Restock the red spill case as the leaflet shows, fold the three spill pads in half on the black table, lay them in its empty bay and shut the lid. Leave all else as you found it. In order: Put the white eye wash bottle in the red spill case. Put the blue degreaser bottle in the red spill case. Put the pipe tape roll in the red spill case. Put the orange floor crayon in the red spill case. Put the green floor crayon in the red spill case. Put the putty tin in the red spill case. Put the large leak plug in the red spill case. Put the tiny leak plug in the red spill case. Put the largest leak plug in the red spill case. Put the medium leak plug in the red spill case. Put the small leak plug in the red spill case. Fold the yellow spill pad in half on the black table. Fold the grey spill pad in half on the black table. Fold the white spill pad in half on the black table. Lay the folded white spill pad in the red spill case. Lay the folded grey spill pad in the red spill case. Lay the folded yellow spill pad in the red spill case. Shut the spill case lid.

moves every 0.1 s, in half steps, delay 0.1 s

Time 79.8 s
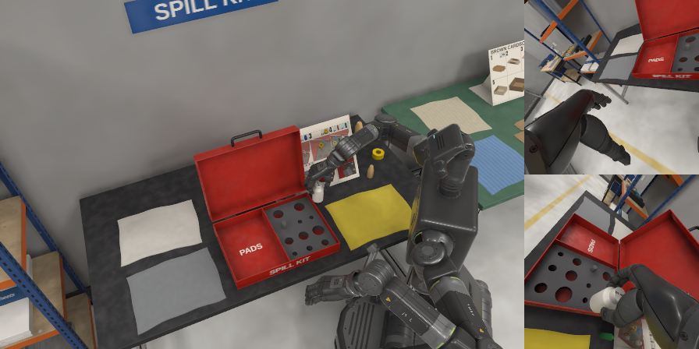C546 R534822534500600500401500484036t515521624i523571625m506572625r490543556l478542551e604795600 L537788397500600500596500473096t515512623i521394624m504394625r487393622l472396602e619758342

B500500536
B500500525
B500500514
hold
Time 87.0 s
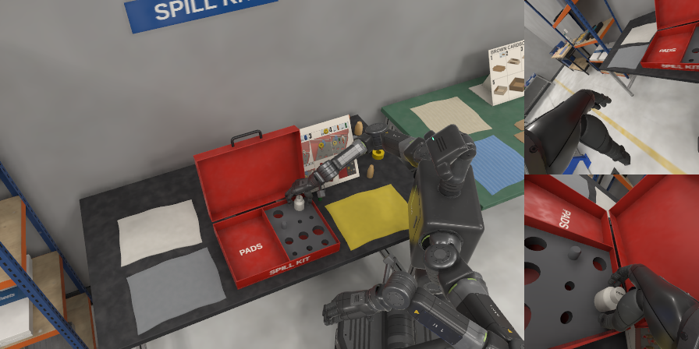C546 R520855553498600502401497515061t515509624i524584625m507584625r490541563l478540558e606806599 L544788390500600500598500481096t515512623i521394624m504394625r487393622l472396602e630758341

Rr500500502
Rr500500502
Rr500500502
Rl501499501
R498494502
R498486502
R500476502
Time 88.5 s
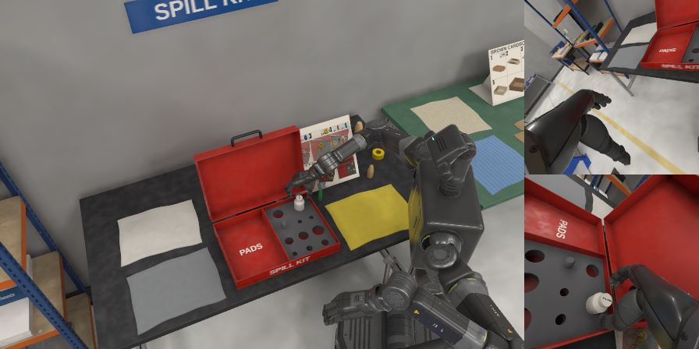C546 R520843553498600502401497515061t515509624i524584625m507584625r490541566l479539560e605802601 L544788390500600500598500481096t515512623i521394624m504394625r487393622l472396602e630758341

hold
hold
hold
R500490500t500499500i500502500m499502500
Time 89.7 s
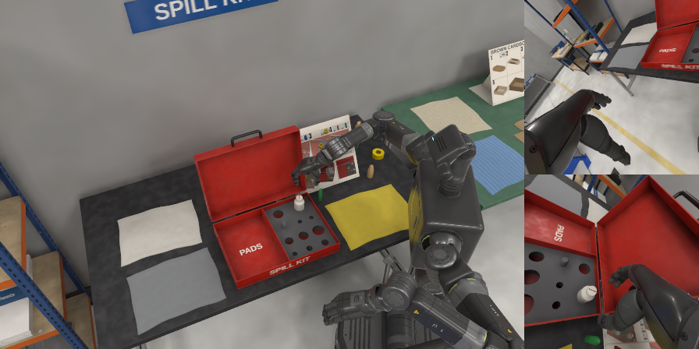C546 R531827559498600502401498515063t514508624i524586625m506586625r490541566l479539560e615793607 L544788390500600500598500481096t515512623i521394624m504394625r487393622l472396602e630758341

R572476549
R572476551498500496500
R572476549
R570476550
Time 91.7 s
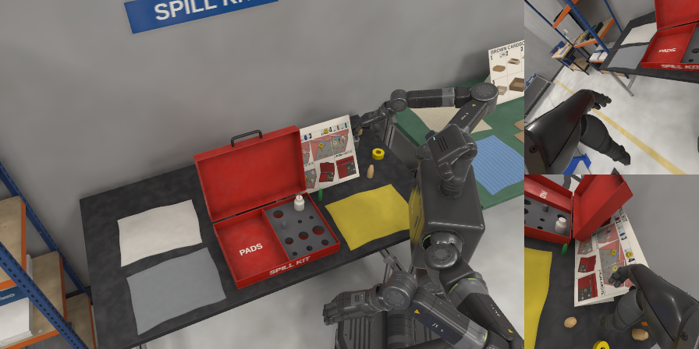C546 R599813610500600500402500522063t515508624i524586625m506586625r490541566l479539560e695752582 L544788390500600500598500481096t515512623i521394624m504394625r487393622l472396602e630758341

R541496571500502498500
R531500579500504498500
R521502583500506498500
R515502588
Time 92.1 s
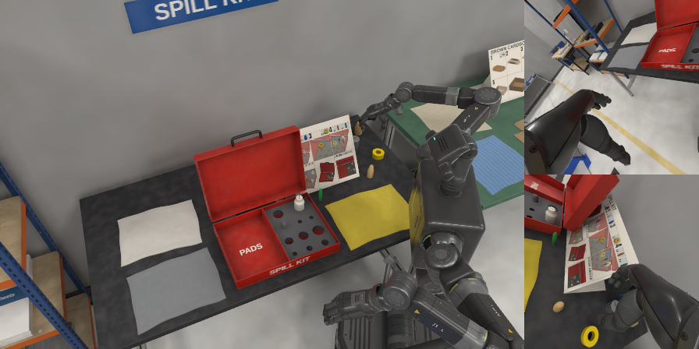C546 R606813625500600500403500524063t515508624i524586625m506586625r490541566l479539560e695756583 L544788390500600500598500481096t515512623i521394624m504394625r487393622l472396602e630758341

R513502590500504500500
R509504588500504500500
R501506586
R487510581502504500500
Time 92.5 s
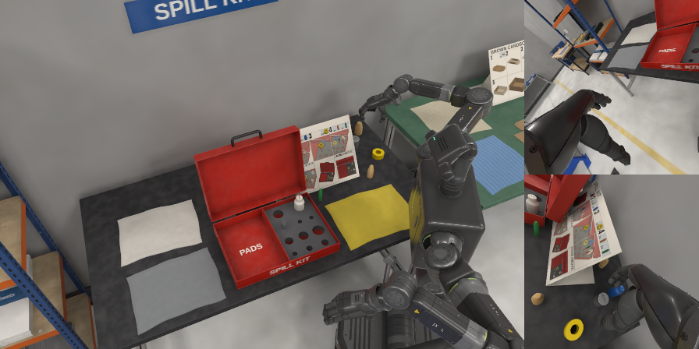C546 R608814644500600499403500526063t515508624i524586625m506586625r490541566l479539560e690760589 L544788390500600500598500481096t515512623i521394624m504394625r487393622l472396602e630758341

R475514575
R460518567
R448522564
R440526560
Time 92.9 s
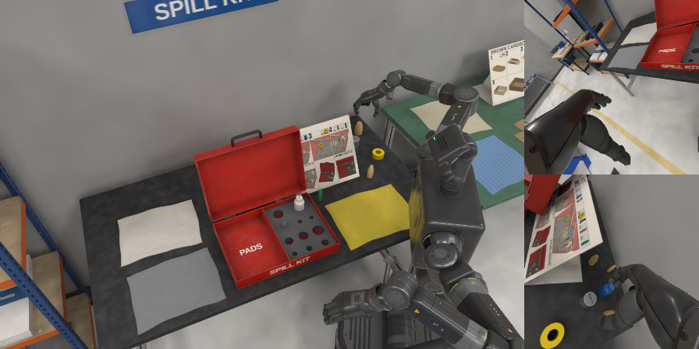C546 R602818655500600499404500527063t515508624i524586625m506586625r490541566l479539560e680764598 L544788390500600500598500481096t515512623i521394624m504394625r487393622l472396602e630758341

R436526558
R434526558
R436526556
R442522550
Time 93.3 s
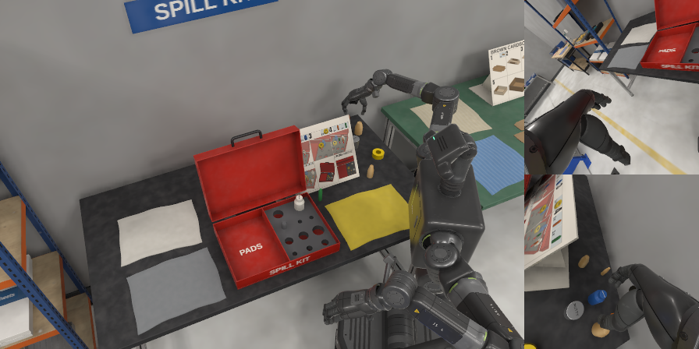C546 R588824668500600499404500527063t515508624i524586625m506586625r490541566l479539560e665769606 L544788390500600500598500481096t515512623i521394624m504394625r487393622l472396602e630758341

R451518542
R463512531
R473508523
R484502513
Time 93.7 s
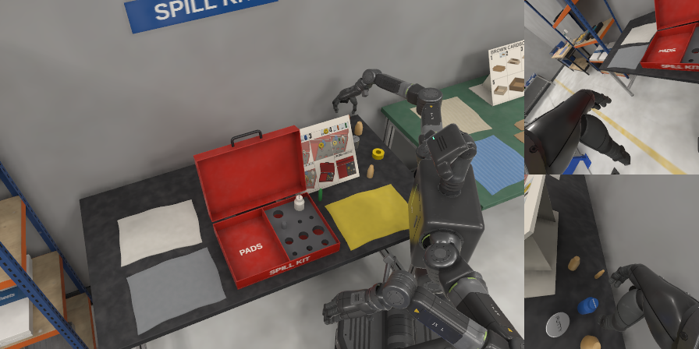C546 R582826673500600499404500527063t515508624i524586625m506586625r490541566l479539560e653773610 L544788390500600500598500481096t515512623i521394624m504394625r487393622l472396602e630758341

R492500504
hold
hold
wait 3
R496496496
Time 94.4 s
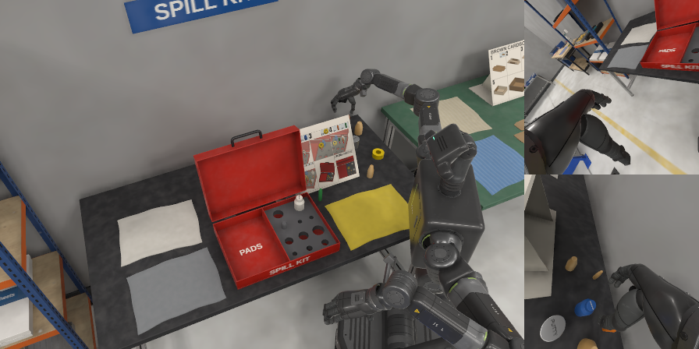C546 R581827674500600500404500527063t515508624i524586625m506586625r490541566l479539560e652773610 L544788390500600500598500481096t515512623i521394624m504394625r487393622l472396602e630758341

hold
hold
hold
R498506498
R498514498
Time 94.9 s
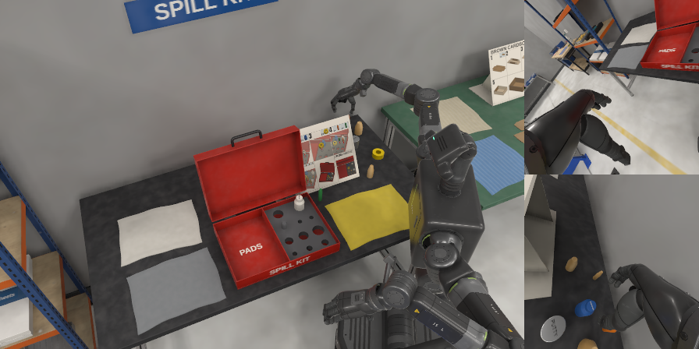C546 R581826674500600500404500527063t515508624i524586625m506586625r490541566l479539560e653773610 L544788390500600500598500481096t515512623i521394624m504394625r487393622l472396602e630758341

R498524498
R498530498
R500540498
R500546498
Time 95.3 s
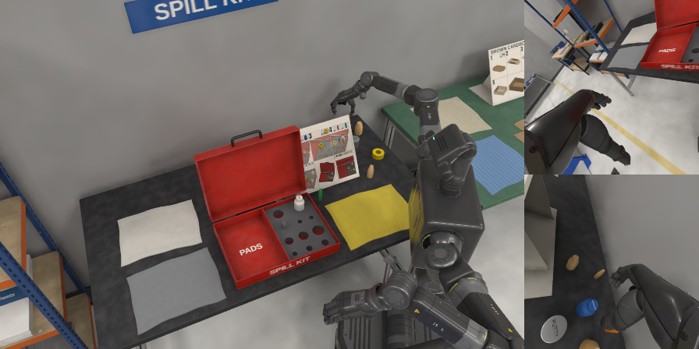C546 R581832674500600500404500527063t515508624i524586625m506586625r490541566l479539560e652773610 L544788390500600500598500481096t515512623i521394624m504394625r487393622l472396602e630758341

R500550498502498498500
R500552498
R500552498
R500552500
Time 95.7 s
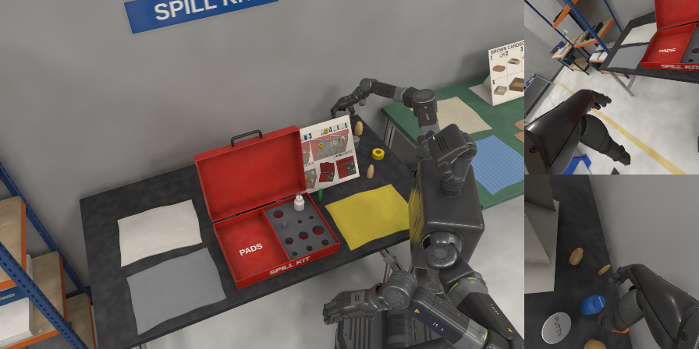C546 R582842674501600500404500526063t515508624i524586625m506586625r490541566l479539560e650775610 L544788390500600500598500481096t515512623i521394624m504394625r487393622l472396602e630758341

R498552500
R498552498
R498546498
R498538498
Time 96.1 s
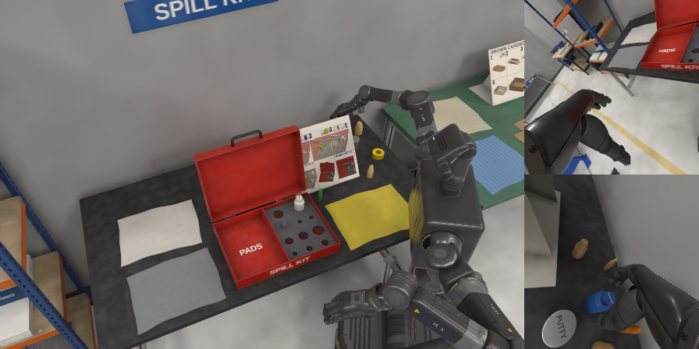C546 R582852674501600500404500526063t515508624i524586625m506586625r490541566l479539560e646777611 L544788390500600500598500481096t515512623i521394624m504394625r487393622l472396602e630758341

R498528498
R498518498
R498510498
hold
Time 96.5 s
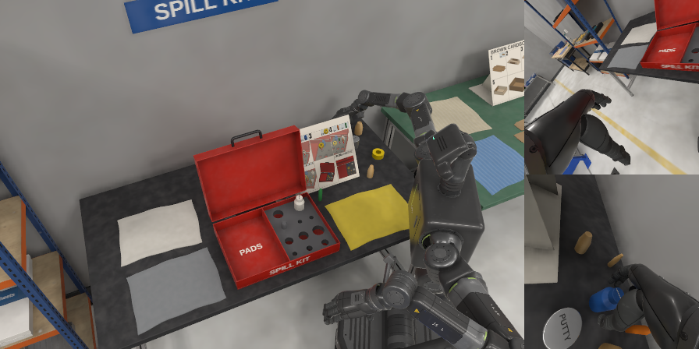C546 R582857674501600500404500526063t515508624i524586625m506586625r490541566l479539560e645779611 L544788390500600500598500481096t515512623i521394624m504394625r487393622l472396602e630758341

hold
hold
R496498500498502500500t500507500i500494500m500495500
R496498500498502502500t500512500i500488500m500489500
Rt500513500i500487500m500488500
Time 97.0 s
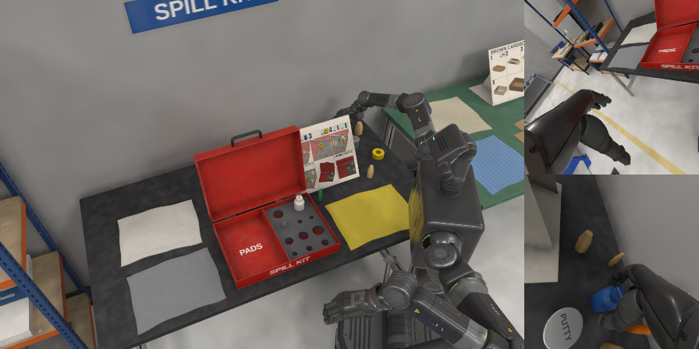C546 R582858674500600500404500527048t515516624i524578625m506579625r490541566l479539560e644779611 L544788390500600500598500481096t515512623i521394624m504394625r487393622l472396602e630758341

Rt500511500i500488500m500488500
Rt501501500i500499500m501500500
Rt501508499i499498500m500499499r500500499l500501498
Rt502518496i499494499m500495498r500500497l500500497
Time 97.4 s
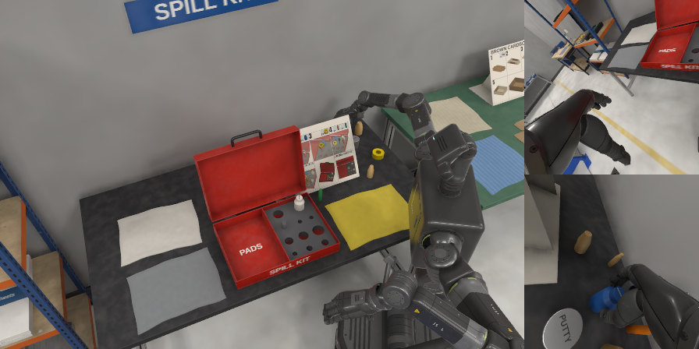C546 R582858674500600500404500527039t515520624i523574625m506575625r490541565l479539559e644779611 L544788390500600500598500481096t515512623i521394624m504394625r487393622l472396602e630758341

Rt502523494i499490498m500490497l501500497
Ri499489497r500500497l501500497
Rt501523494i499485497m500486497r500500497
Rl500500498
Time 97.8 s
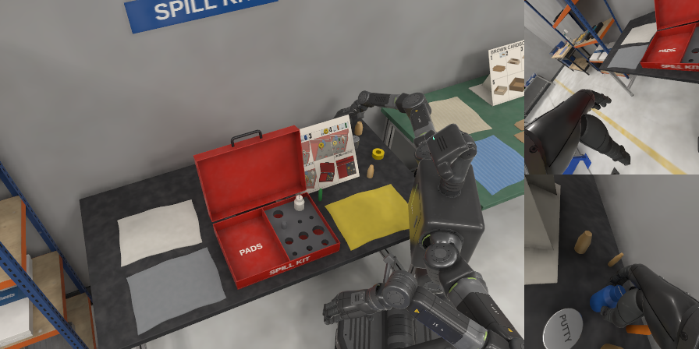C546 R582858674500600500404500527036t515522624i524574625m506574625r490540562l479539556e644779611 L544788390500600500598500481096t515512623i521394624m504394625r487393622l472396602e630758341

Rr500500497l500500498
Rl500500498
R498492498
R498480498t502524493m499488496r500501497l500501498
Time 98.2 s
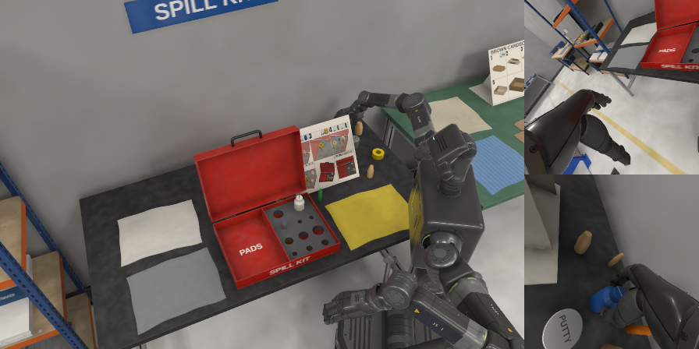C546 R582857674500600500404500527036t515522624i524572625m506573625r490540559l479539553e644779611 L544788390500600500598500481096t515512623i521394624m504394625r487393622l472396602e630758341

R498462498
R498446498
R498430498
R498414500m500488496r499501499l500501499
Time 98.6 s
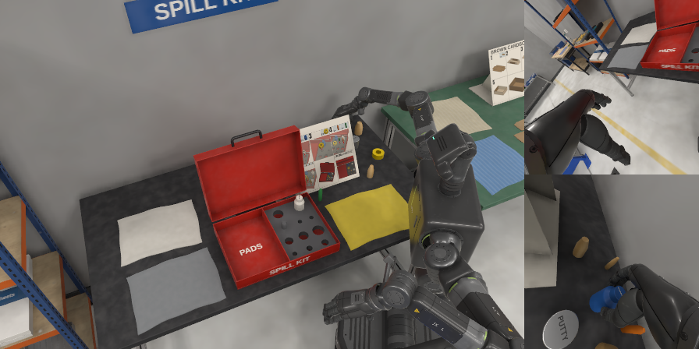C546 R582849674500600500404500527036t515522624i524572625m506573625r490541557l479540552e648776611 L544788390500600500598500481096t515512623i521394624m504394625r487393622l472396602e630758341

R500406498
R504406494
R511414484
R523426473e554486486
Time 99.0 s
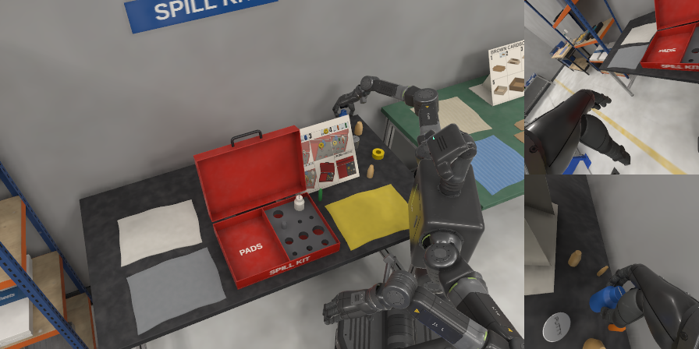C546 R583830672500600500404500527036t515522624i524572625m506573625r490542556l478541551e654772610 L544788390500600500598500481096t515512623i521394624m504394625r487393622l472396602e630758341

R539438461
R552448450
R562456442
R562458440
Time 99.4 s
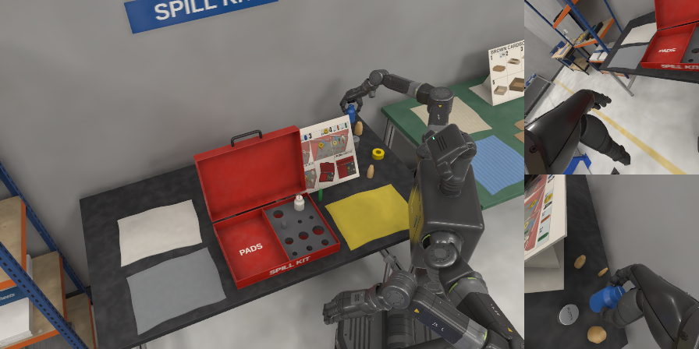C546 R594821663500600500404500527036t515522624i524572625m506573625r490542556l478541551e669768604 L544788390500600500598500481096t515512623i521394624m504394625r487393622l472396602e630758341

R562460438
R562462438
R556464436500498498500
R544468432
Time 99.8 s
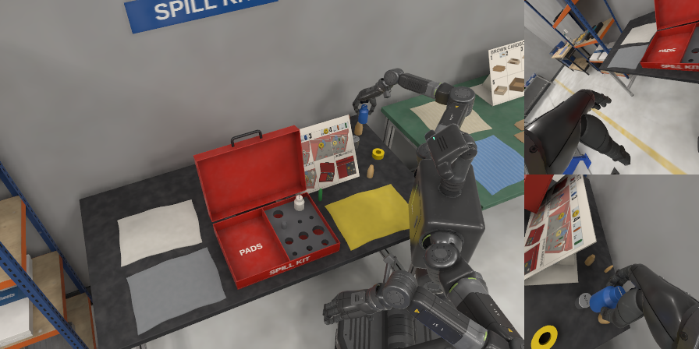C546 R606814651500600501404500527036t515522624i524572625m506573625r490542556l478541551e684763595 L544788390500600500598500481096t515512623i521394624m504394625r487393622l472396602e630758341

R527474425
R511480416498496500500
R497486410
R489490406498496500500
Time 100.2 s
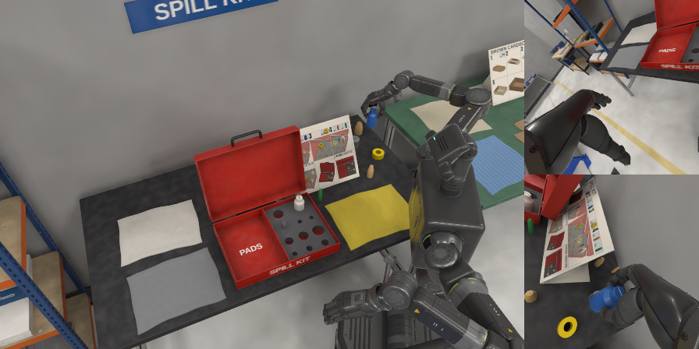C546 R609810636500600501403500525036t515522624i524572625m506573625r490542556l478541551e693759587 L544788390500600500598500481096t515512623i521394624m504394625r487393622l472396602e630758341

R485492404498496500500
R483492405500496500500
R479492407500496500500
R471494411500496500500
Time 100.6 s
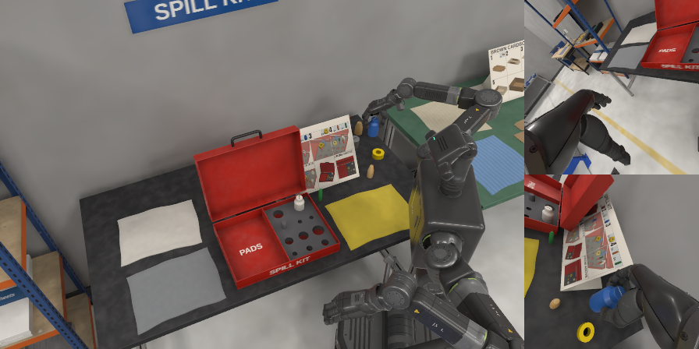C546 R606809617500600501403500523036t515522624i524572625m506573625r490542556l478541551e698755580 L544788390500600500598500481096t515512623i521394624m504394625r487393622l472396602e630758341

R459498419498496500500
R447504426
R436506432
R430508436
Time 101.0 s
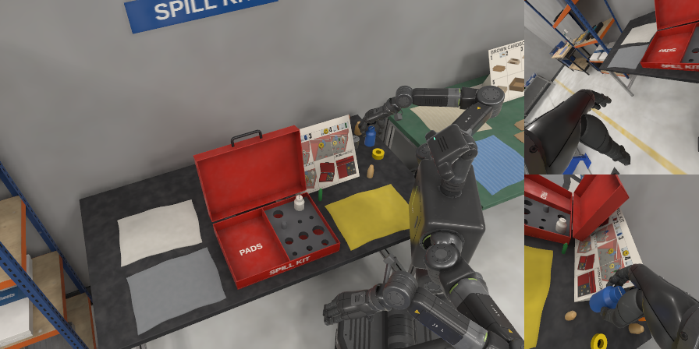C546 R596810603500600500402500521036t515522624i524572625m506573625r490542556l478541551e695751581 L544788390500600500598500481096t515512623i521394624m504394625r487393622l472396602e629758341

R426508437t501524493r500501500
R424508439
R424508437
R424510439
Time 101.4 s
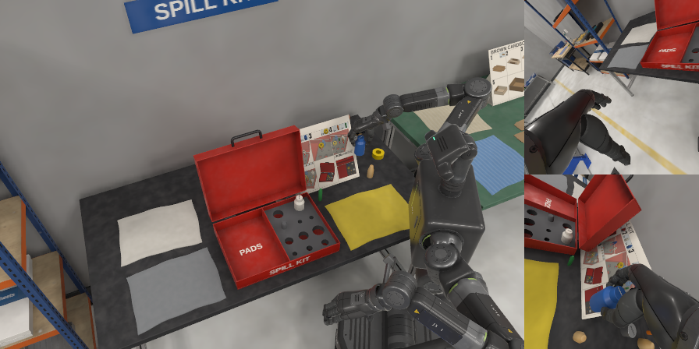C546 R584812593500600500402500521036t515522624i524572625m506573625r490543556l478541551e684748591 L544788390500600500598500481096t515512623i521394624m504394625r487393622l472396602e630758341

R424510439
R424508439
R424508437
R426508439
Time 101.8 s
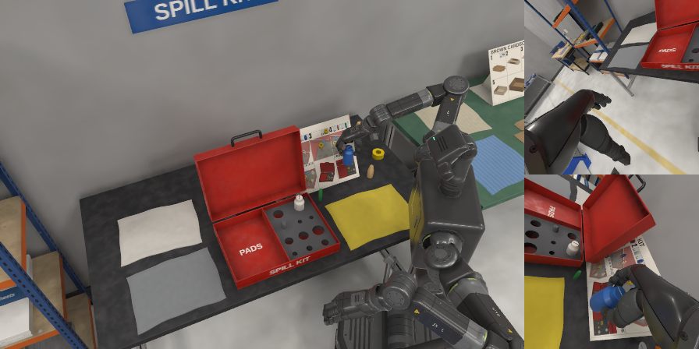C546 R570814580500600500402500521036t514521624i524572625m506573625r490543556l478541551e667756603 L544788390500600500598500481096t515512623i521394624m504394625r487393622l472396602e630758341

R426508439
R424508439
R422510441
R420510445
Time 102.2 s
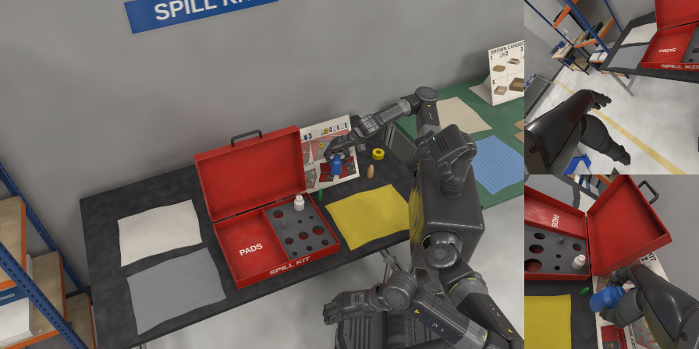C546 R556816569500600500402500522036t514521624i524572625m506573625r490543556l478541551e643777611 L544788390500600500598500481096t515512623i521394624m504394625r487393622l472396602e630758341

R418510449e368592491
R414510453
R412510459500500502500
R411510463
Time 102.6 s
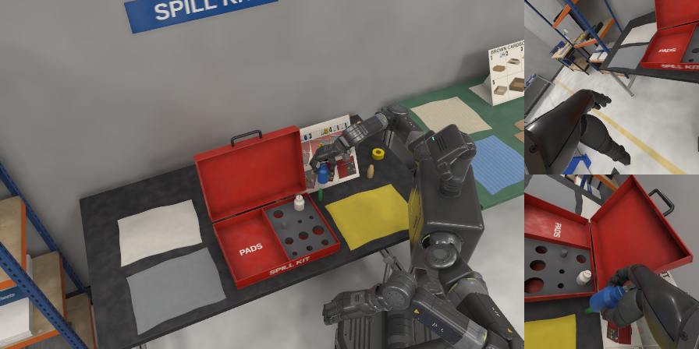C546 R539818558500600500402500522036t514521624i524572625m506573625r490543556l478541551e618793608 L544788390500600500598500481096t515512623i521394624m504394625r487393622l472396602e630758341

R409510465
R409512467
R409512467
R411512469
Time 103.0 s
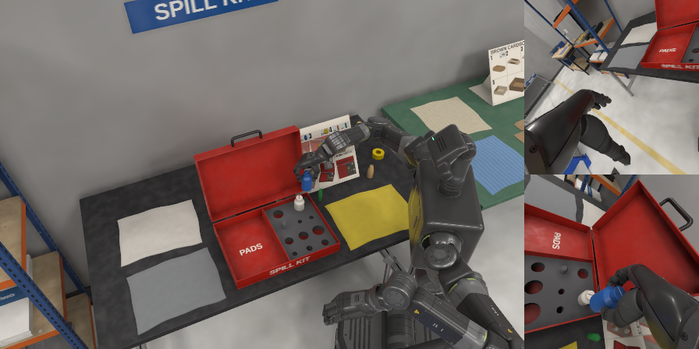C546 R521820552500600500402500522036t514521624i524572625m506573625r490543556l478541551e601799599 L544788390500600500598500481096t515512623i521394624m504394625r487393622l472396602e630758341

R409512469
R411510469
R417518471
R427526477
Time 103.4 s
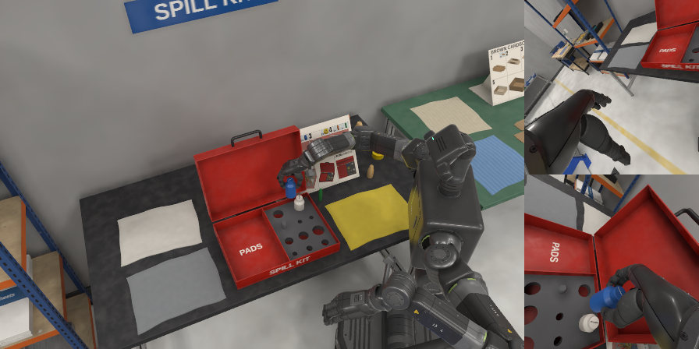C546 R505823545500600500402500522036t514521624i524572625m506573625r490543556l478541551e587802590 L544788390500600500598500481096t515512623i521394624m504394625r487393622l472396602e630758341

R441544484e469510469
R458562492
R474572499
R488572502
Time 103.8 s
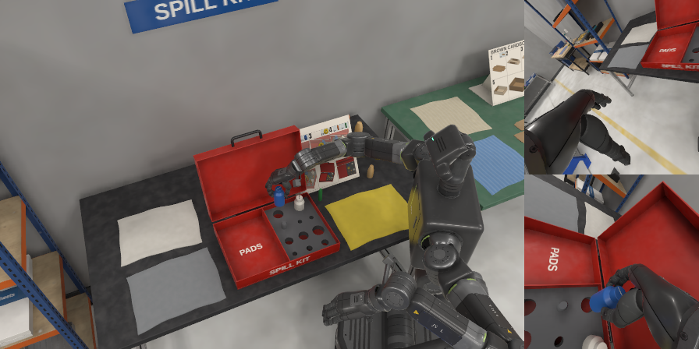C546 R497835543500600500402500521036t514521624i524572625m506573625r490543556l478541551e583805584 L544788390500600500598500481096t515512623i521394624m504394625r487393622l472396602e630758341

R494560506
R498546504
R498528504
hold
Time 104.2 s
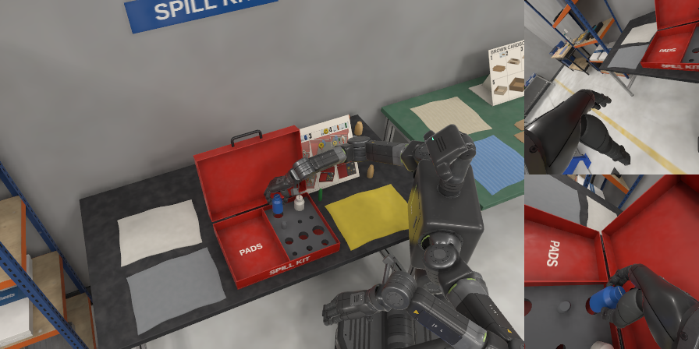C546 R497843543499600500402500522036t514521624i524572625m506573625r490543556l478541551e585809583 L544788390500600500598500481096t515512623i521394624m504394625r487393622l472396602e630758341

hold
hold
Rt502524494i497486497m500488496
hold
R502498504
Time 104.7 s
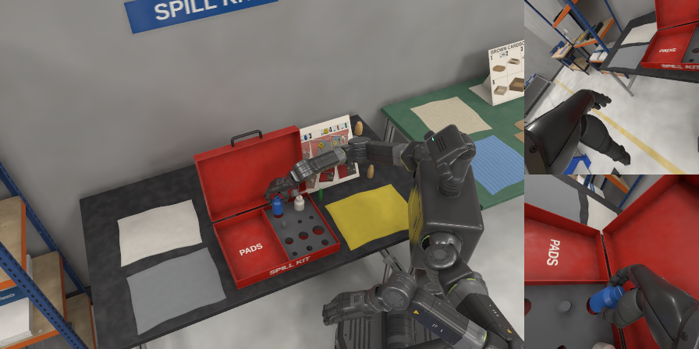C546 R497843543499600500402499522036t514521624i523572626m506573625r490543556l478541551e585809583 L544788390500600500598500481096t515512623i521394624m504394625r487393622l472396602e630758341

hold
hold
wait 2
R502504504
R502508504
